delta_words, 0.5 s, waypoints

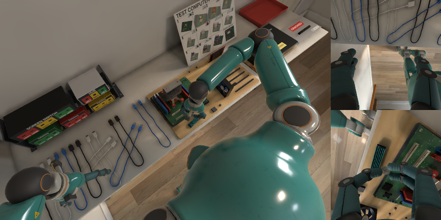R 96 748 322, 0 100 0, -91 0 42, 11, tips 0 -16 130, 12 11 130, -12 13 131. L -290 578 1, 0 100 0, 81 0 58, 126, tips 0 75 145, 12 -74 147, -12 -74 147. Base. Camera 795, -5 90 43, 100 5 0

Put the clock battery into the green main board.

R right 51 up 8 away 102 cw 28 close 11t500503499i500499500m500495498 L right 0 B500500500
